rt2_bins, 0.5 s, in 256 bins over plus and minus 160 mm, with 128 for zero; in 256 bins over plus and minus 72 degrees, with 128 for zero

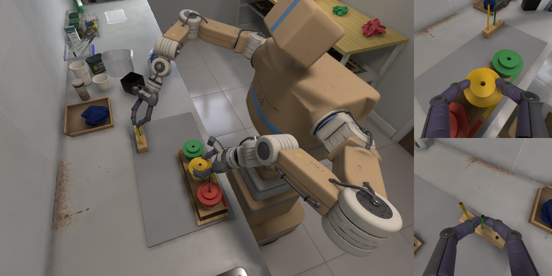R 589 -163 965, 62 35 -71, 49 -87 0, 3, tips 0 -11 146, 0 8 147. L 413 114 976, 49 -51 -70, -72 -70 0, 45, tips 0 31 146, 0 -30 146. Base. Camera 531 510 1614, -21 -60 -77, -94 33 0

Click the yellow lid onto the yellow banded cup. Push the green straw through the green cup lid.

0 128 128 128 128 128 128 255 128 128 128 128 128 128 128 128 113 128 128 128 195 128 128 128 128 128 128 128 128 128
